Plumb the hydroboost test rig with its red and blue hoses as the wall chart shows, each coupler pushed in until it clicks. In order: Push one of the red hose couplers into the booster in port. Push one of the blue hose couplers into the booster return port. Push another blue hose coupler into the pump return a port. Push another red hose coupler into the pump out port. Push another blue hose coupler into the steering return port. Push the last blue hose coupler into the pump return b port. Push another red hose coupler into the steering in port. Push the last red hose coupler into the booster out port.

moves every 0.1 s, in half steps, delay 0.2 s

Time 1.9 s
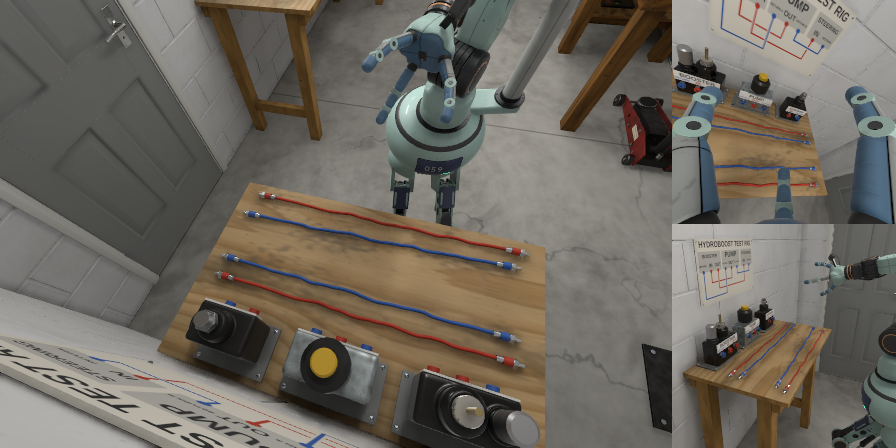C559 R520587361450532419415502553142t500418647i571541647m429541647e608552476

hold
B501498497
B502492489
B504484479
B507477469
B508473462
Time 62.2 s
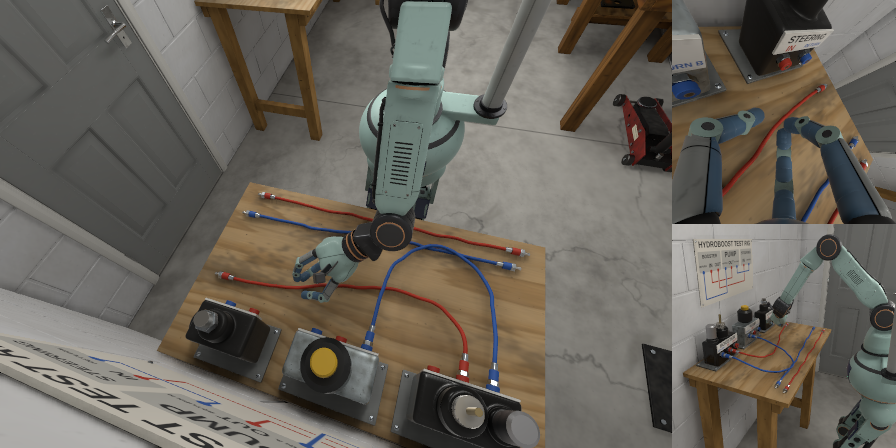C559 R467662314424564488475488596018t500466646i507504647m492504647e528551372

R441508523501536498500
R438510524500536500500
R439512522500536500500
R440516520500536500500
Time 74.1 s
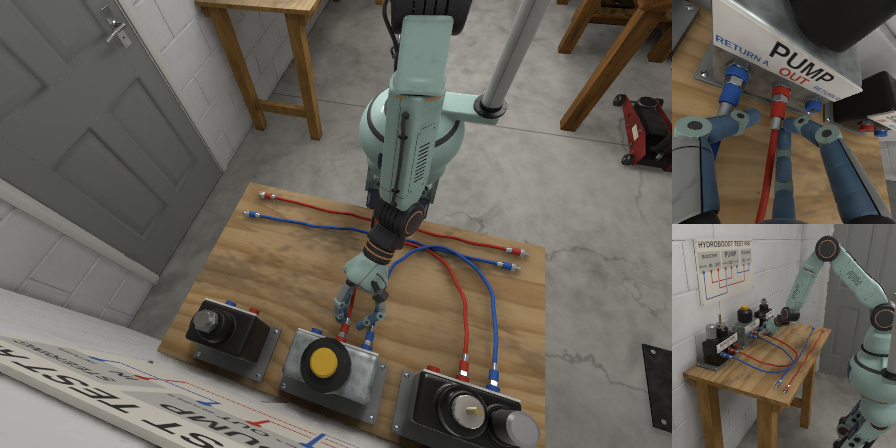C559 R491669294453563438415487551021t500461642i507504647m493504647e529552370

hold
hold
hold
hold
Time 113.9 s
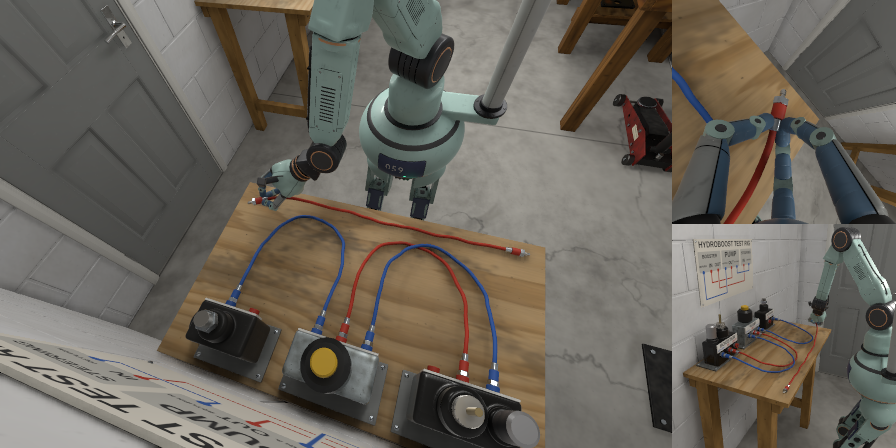C559 R440667375427568504495488599005t500479645i505501648m496501647e508542392

R499482462498462503500t500528484i462480461m537481463
R499482462498462503500t500529483i462479460m537480461
R500484460499462502500t500529482i461479458m538480460
R500486460499462502500t500530482m538480459
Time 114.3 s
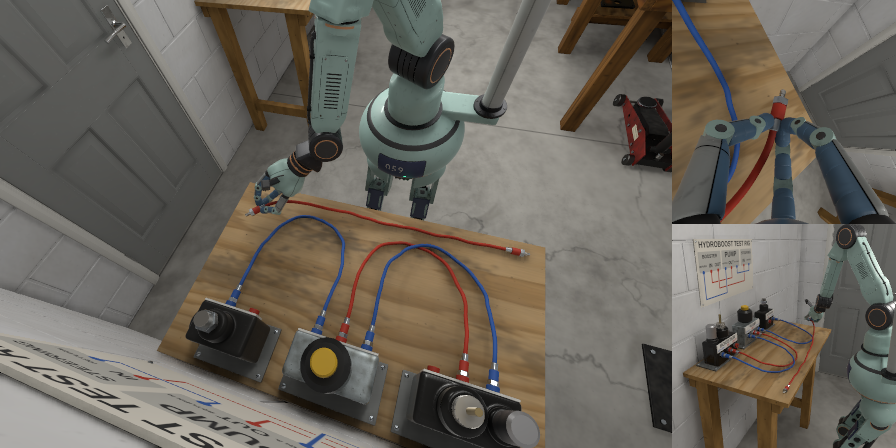C559 R440663366428567482466489593005t500479645i505501648m496501647e509539397

R500488460499460502500t500530481i460478456m539479457
R503490460499460502500t500531481i460478455
R504492458499462502500t500531480i459478453m540479455
R504494458499462502500t500532480m541479454
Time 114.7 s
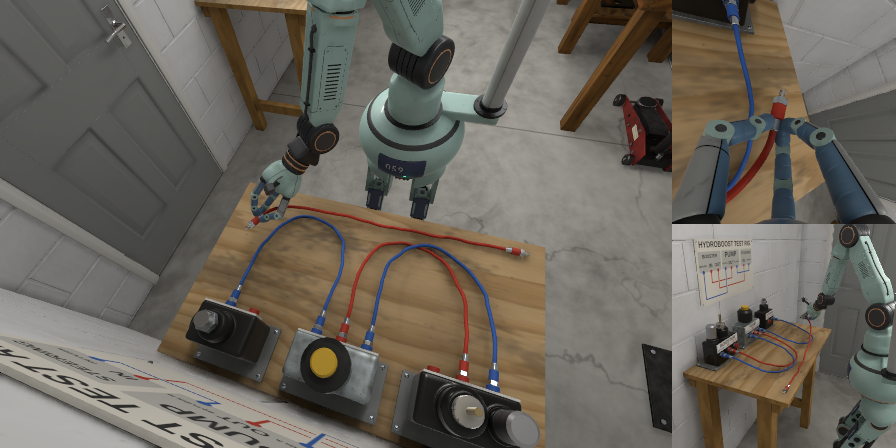C559 R440660356435566461441489580004t500479645i504502647m496501647e508538400

R504496458498460503500t500532479i459477451m541478452
R503498455498460503500t500533478i458477449m541478451
R507502443499464502500
R511508431500470500500
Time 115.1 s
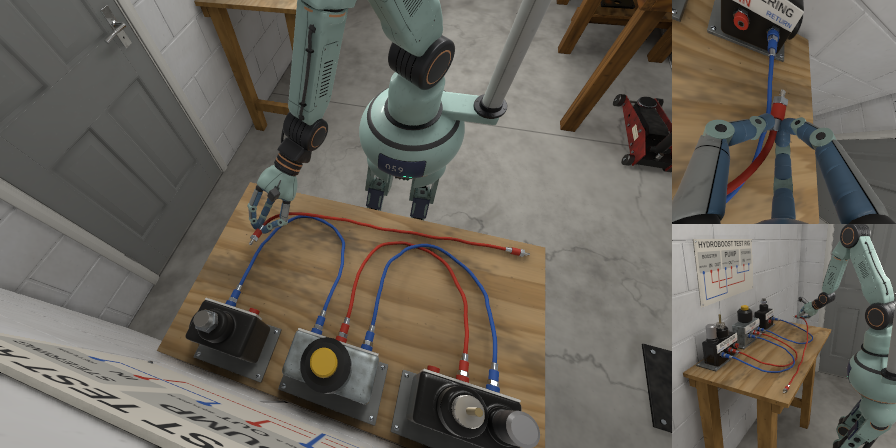C559 R442658347448564444421488560004t500479645i504502647m495501647e505539401

R512522420498482499500
R511534414497492500500m542478451
R506538425t500530482i460478456m539479457
R500536443t500533479i458476450m542478451
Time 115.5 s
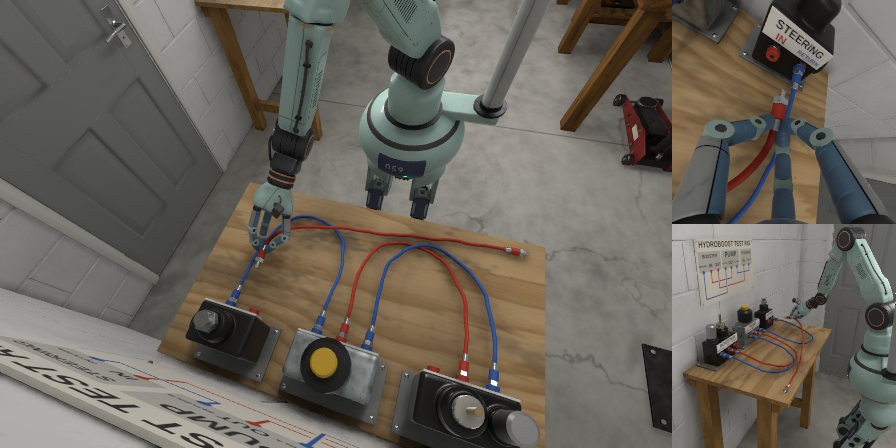C559 R444660332461564434410488542004t500480645i504502647m495501647e502543396

R496528462500500500500
R495520476i458476449
R497510488t500531480i460477453m540478454
Rt500526485i464480463m536481464
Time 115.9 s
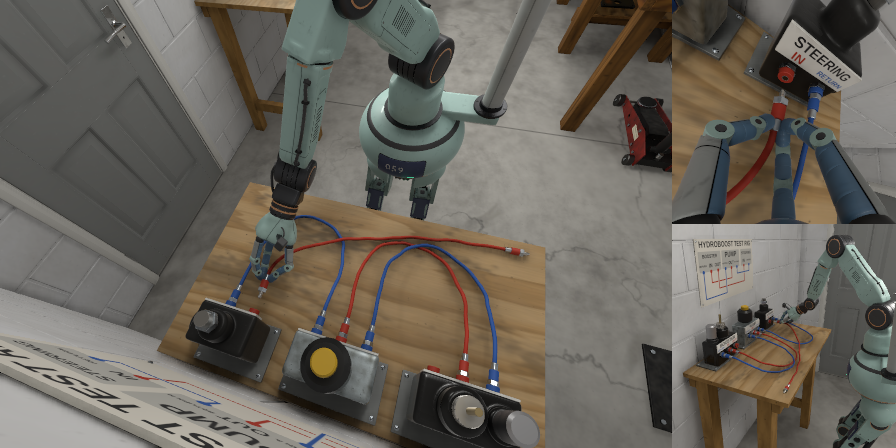C559 R444668319461563433410488541004t500480645i504502647m495501647e499551387

Rt500523487i466481467m534482468
hold
hold
R499500494497504500500
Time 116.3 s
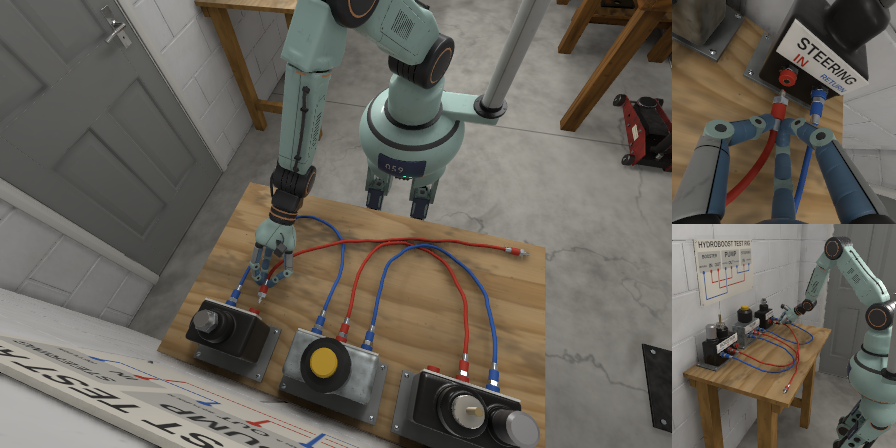C559 R444669317461563433410488541004t500479645i504502647m495501647e498552386

R498502489496506502500
R500502487496506502500
R498500489497504500500
R499500494
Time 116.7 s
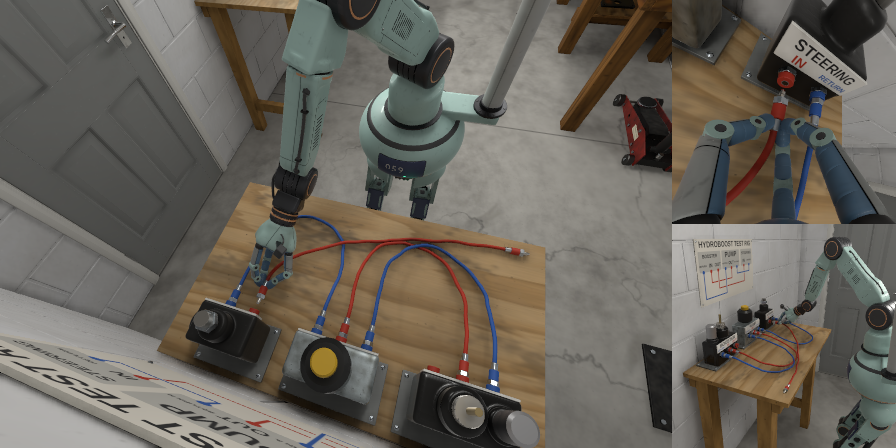C559 R444670316459562433411488543004t500479645i504502647m495501647e499553385

hold
hold
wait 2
R500500497
R498500493
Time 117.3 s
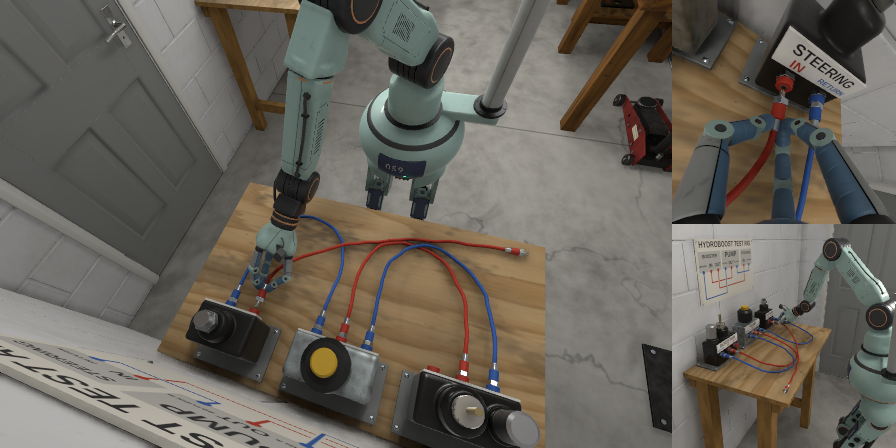C559 R444670314458561433412488545004t500479645i504502647m495501647e499554384

R496500489
R496500489
R497500490
R498498493
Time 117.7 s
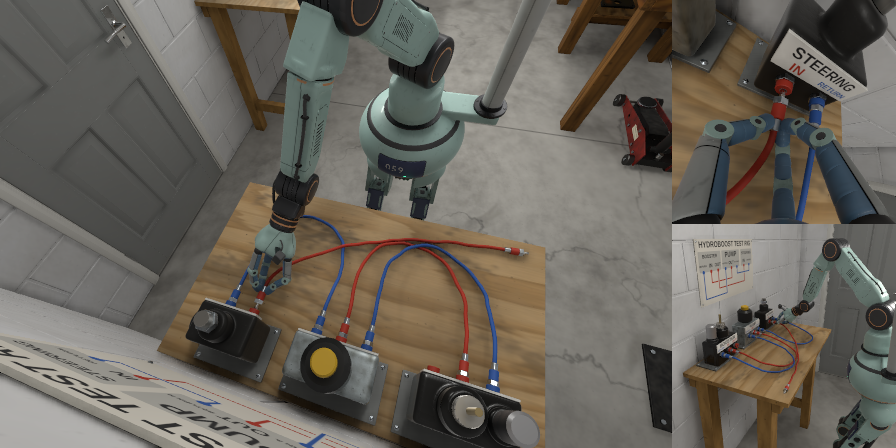C559 R443670313458561433412488545004t500479645i504502647m495501647e499554383

R498498493t500527485i463479462m537480462
Rt500530482i461478456m540479456
Rt500533479i458476450m542478450
hold
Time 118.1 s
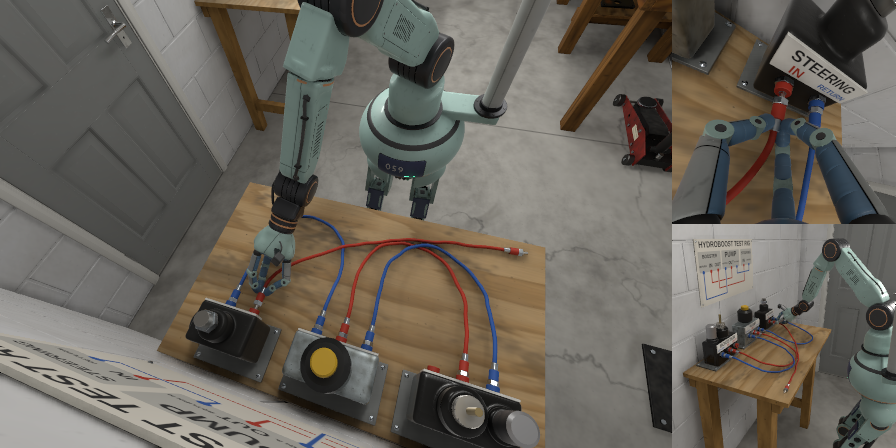C559 R443670312458561433412488545004t500479645i504502647m495501647e499555383

hold
R497500490
R495500484
R494500481
R493502480
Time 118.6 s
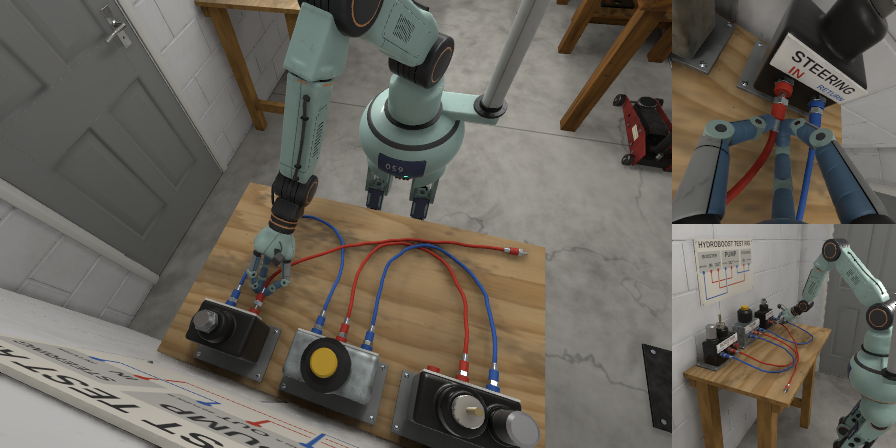C559 R443670312458562433411488545004t500480644i503502647m495501647e499555383

R491500478i459476450
R491500476
R489500472
R487500468
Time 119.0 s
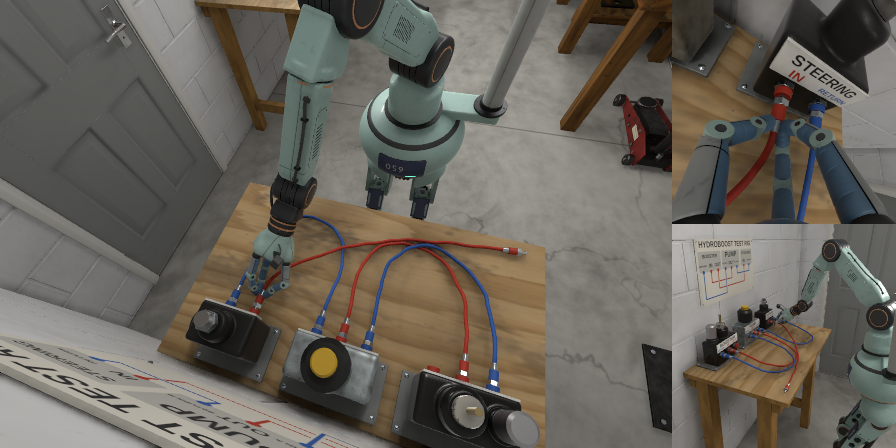C559 R443670311458562433411488545004t500480644i503502647m494501647e499555382

hold
Rt500531480
hold
hold
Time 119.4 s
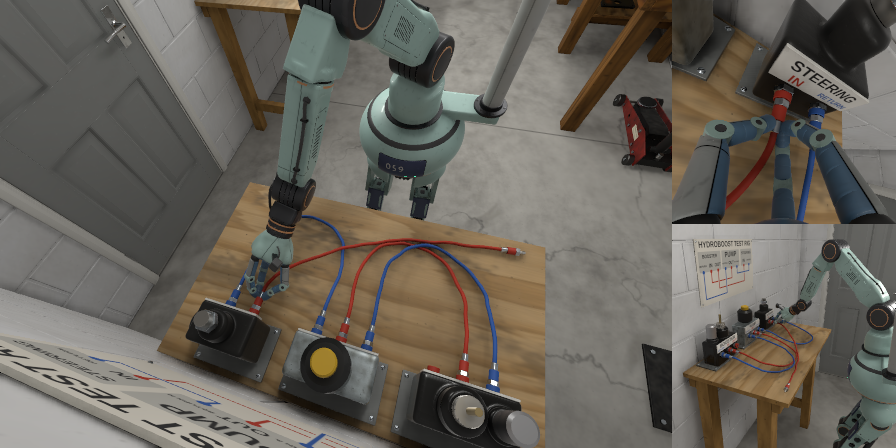C559 R442669309459562433411488544004t500481644i502503647m494501648e499556382

R492502484
R494502491
R497502498
R499502504
hold
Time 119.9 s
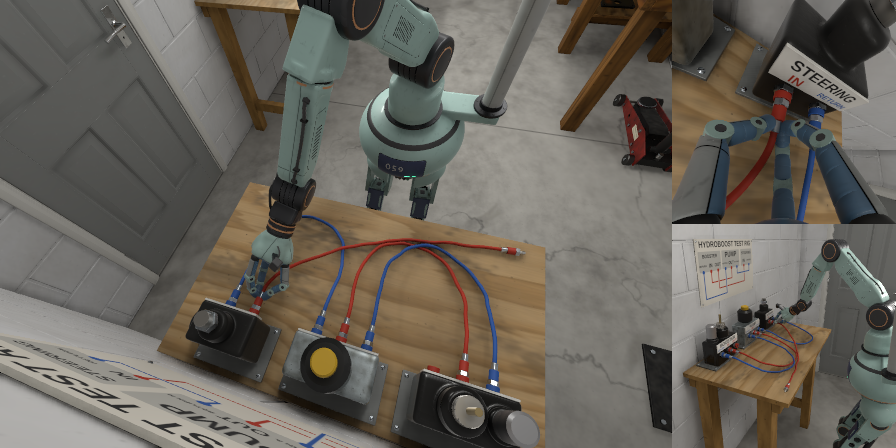C559 R442669309459562433411488544004t500481644i502503647m494501648e499555382

Rt500530482i461476454m542478454
Rt500530481i461476453m542478452
Rt500532480i460476450m543477450
Rt500516491i470482470m532483470
Rt500481500i504501500m499503499
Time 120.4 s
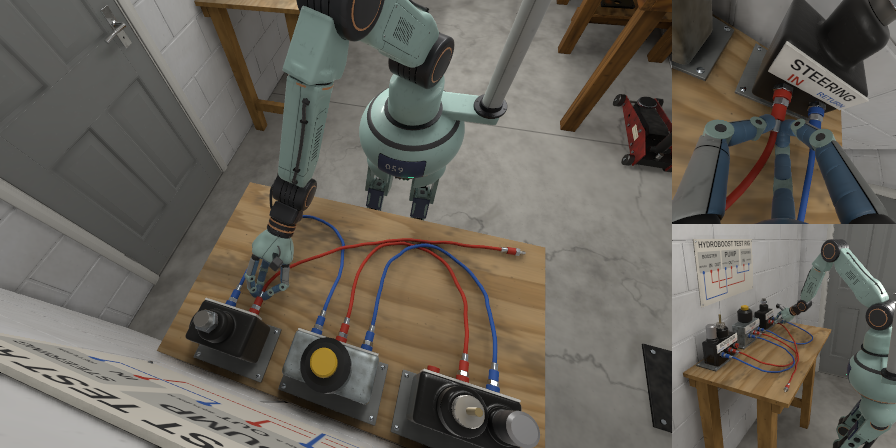C559 R442669310458561433411488545004t500480644i503503647m494501648e499555382

Rt500480499
Rt500481498
Rt500492501
Rt500502503
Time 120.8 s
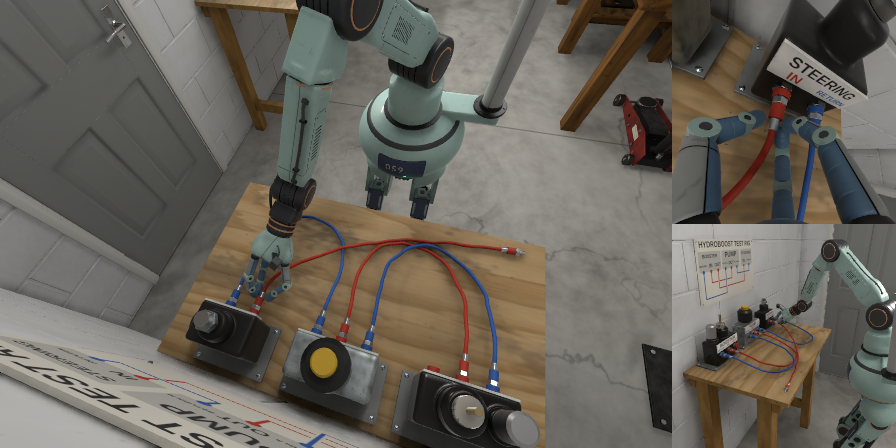C559 R442670310458561433412488545017t500465643i507503647m493502647e499555382

Rt500506503
Rt500506502
Rt500503501
hold
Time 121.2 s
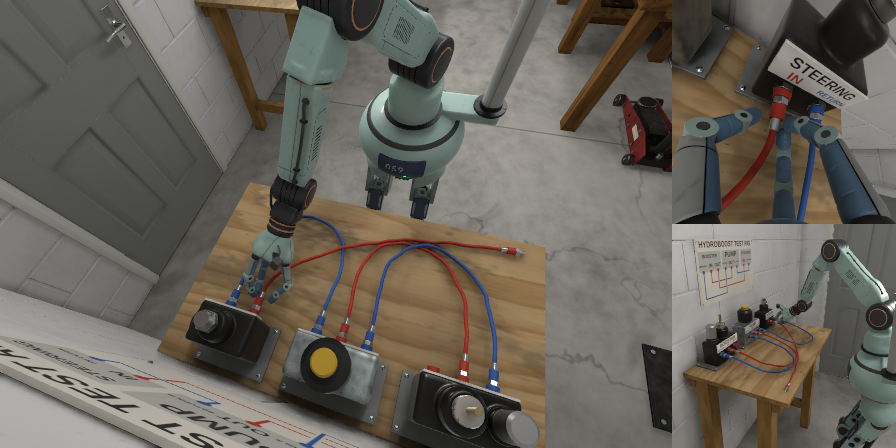C559 R442670310458561433412488545019t500464646i507504647m492504647e499555382

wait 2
R514486508
R528472516
R549468521500494500500
R567476524502488501500
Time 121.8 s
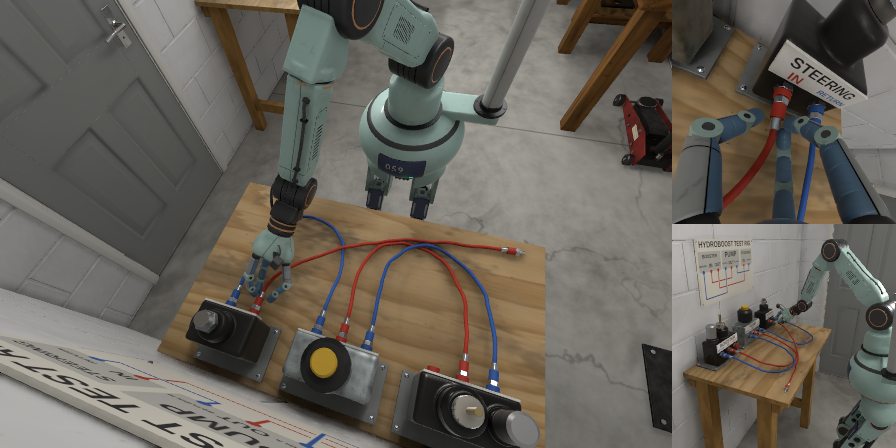C559 R443669311458561433412488545018t500466646i507504647m492504647e500554383

R578482525502478501500
R584488525503470500500
R585492523503466500500
R583494522503466500500
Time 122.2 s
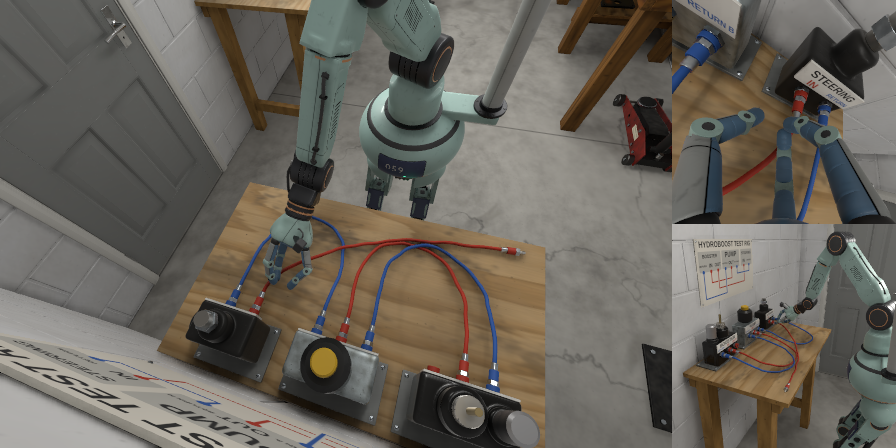C559 R457663316464561430408487537018t500466646i507504647m492505647e506546387

R583496519503464500500
R583498519503464500500
R583500519503464500500
R584500517502464501500
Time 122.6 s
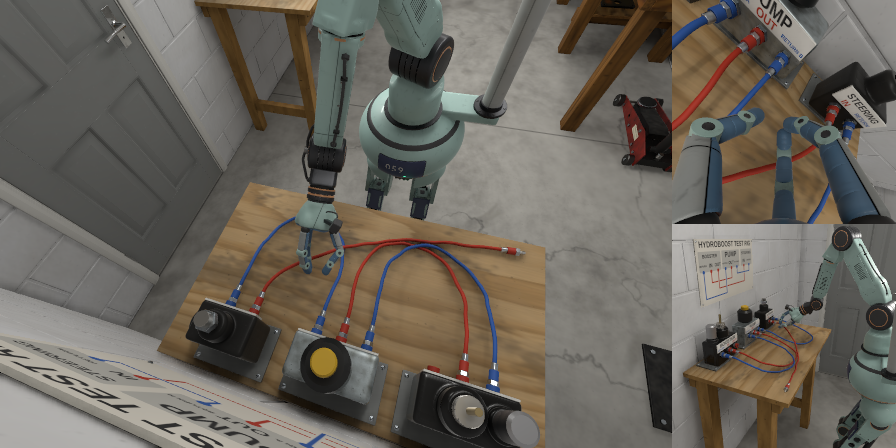C559 R476661321482563424402486512018t500466646i507504647m492505647e510542392

R585500516502464501500
R584502515503464500500
R584502515503464500500
R584502515503464500500
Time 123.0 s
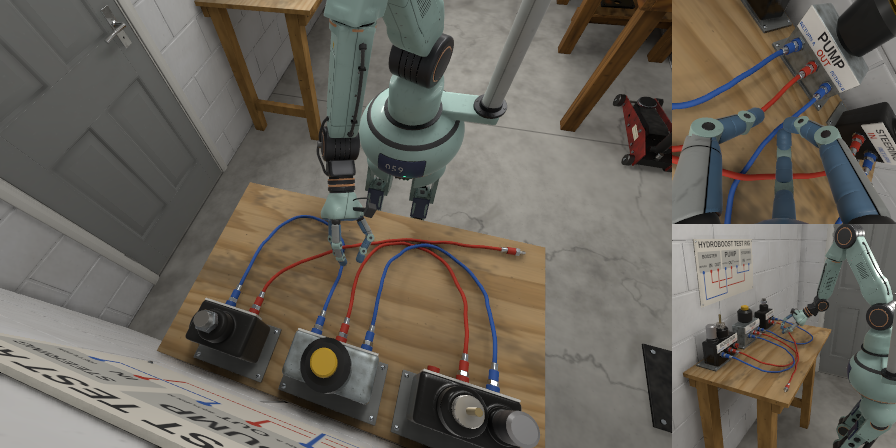C559 R495661325501564423402485486018t500466646i507504647m492505647e514539394

R584504515503464500500
R585506513503464500500
R583506512503466500500
R586506511502466501500
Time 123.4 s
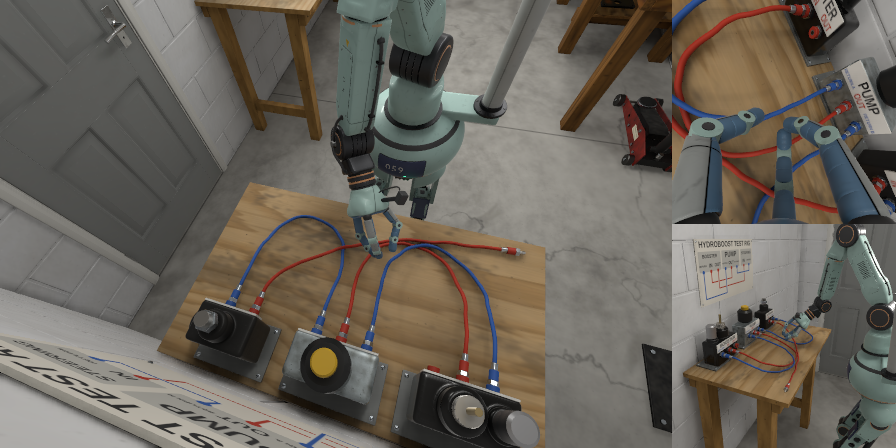C559 R514662329521566428409485460018t500466646i507504647m492505647e517538394

R586506511502464501500
R584508510503464500500
R586510511503466500500
R584512510503466500500
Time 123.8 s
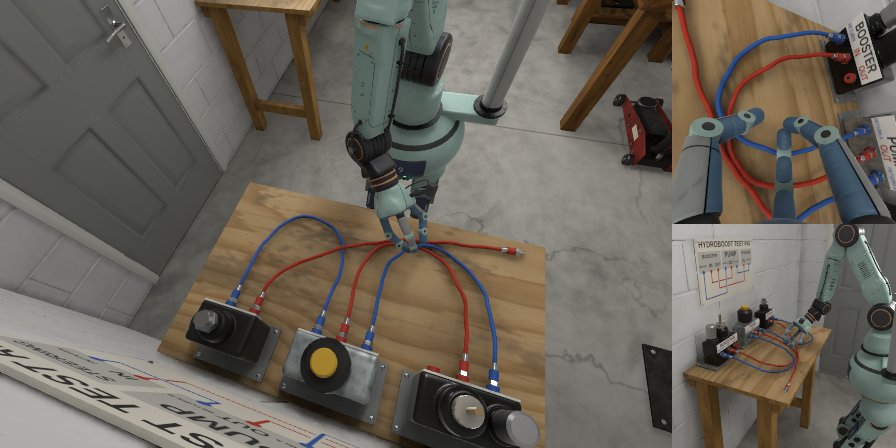C559 R533663332538567436423485438018t500466646i507504647m492505647e522537392

R584514510503466500500
R584516507502466501500
R587520507502466501500
R585522506503468500500
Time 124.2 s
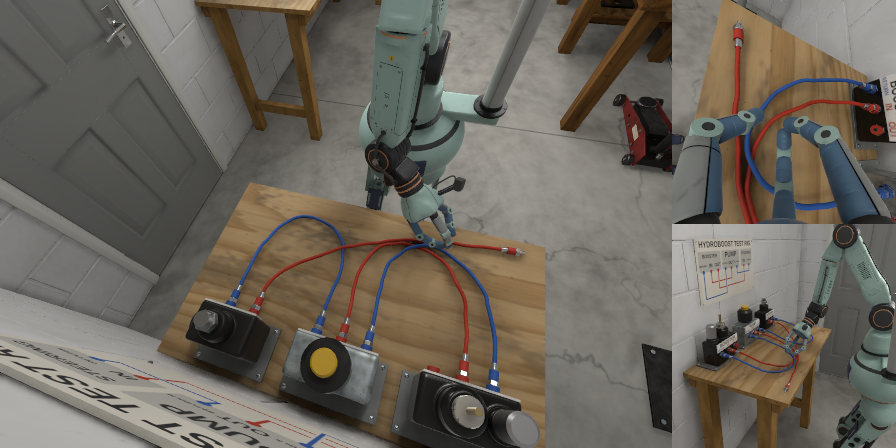C559 R553666335553568450441486420018t500466646i507504647m492505647e527539387

R580524507503478500500
R568524506500488500500
R555522506500494500500
R540516503
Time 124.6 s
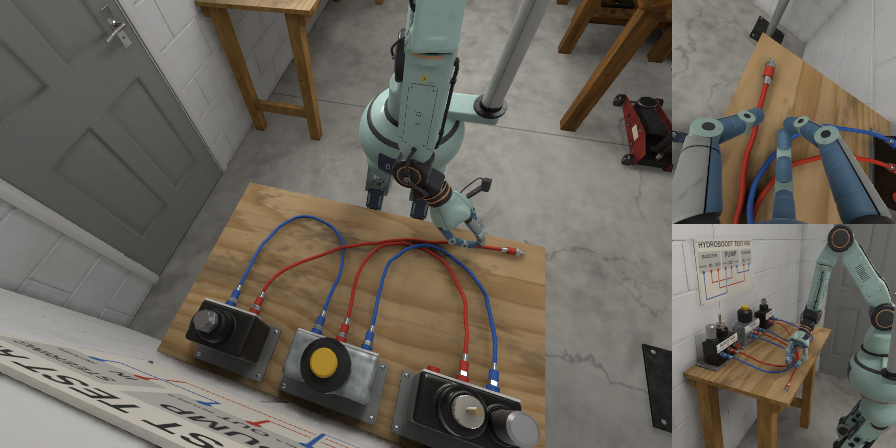C559 R571670336562570463460487409018t500466646i507504647m492505647e535542380

R522510501
hold
hold
hold
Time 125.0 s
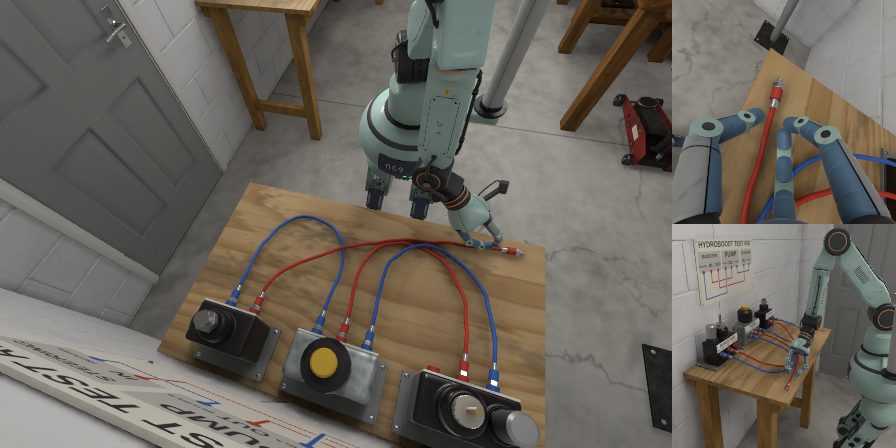C559 R581674337562570465463487408018t500466646i507504647m492505647e540545376

hold
R515504494500496500500
R528510486500494500500
R535518483500494500500
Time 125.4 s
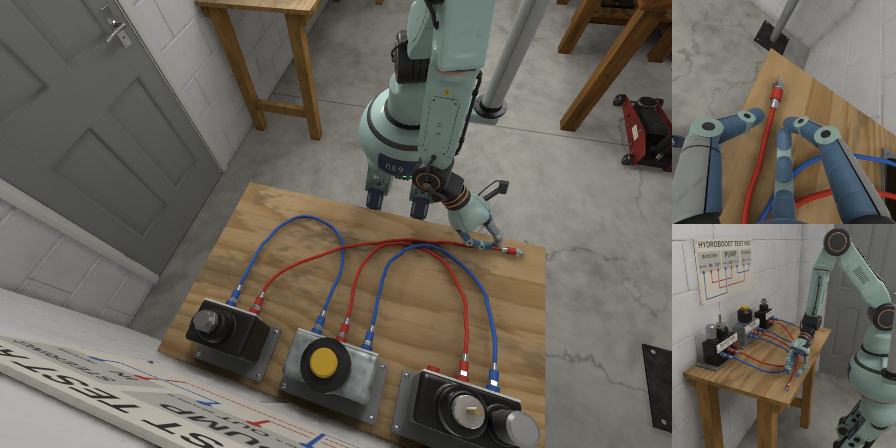C559 R581674337563570465463487408018t500466646i507504647m492505647e540545376

R535524483498492499500
R525528486
R513530492501498498500
R505526496500498500500
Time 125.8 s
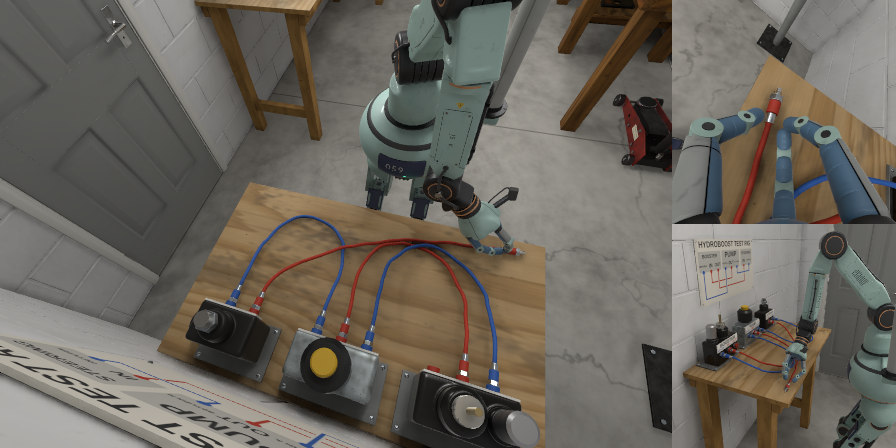C559 R588678334565569468468487406018t500466646i507504647m492505647e544549371

R500518500
R500510500500500500500
Rm501499500
Rt500499501m500498500
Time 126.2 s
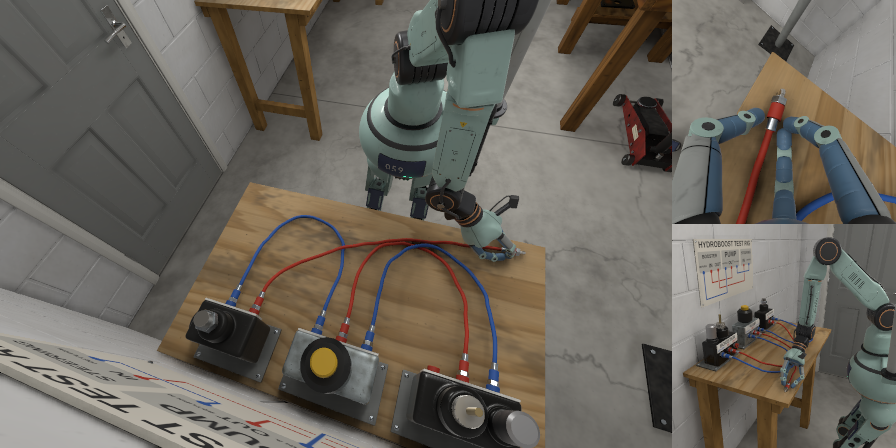C559 R590683333566569469469487406017t500467646i507504647m493505647e545554367

Rt500498502m500497500
Rt500503501i496498499m503497500
R498506499t500504501
R500504497t500505500i496499499
